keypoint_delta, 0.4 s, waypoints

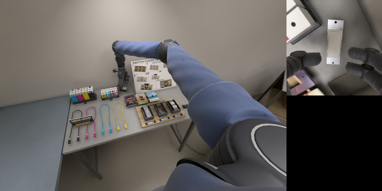R -183 709 891, -1 100 0, 33 0 94, 43, tips 0 -34 158, 15 32 160, -15 32 160. Base. Head -32 43. Camera 1637, 0 69 73, 100 0 0

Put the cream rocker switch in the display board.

R499542500504499503500500495t500500500i500500500m500500500 B500500500
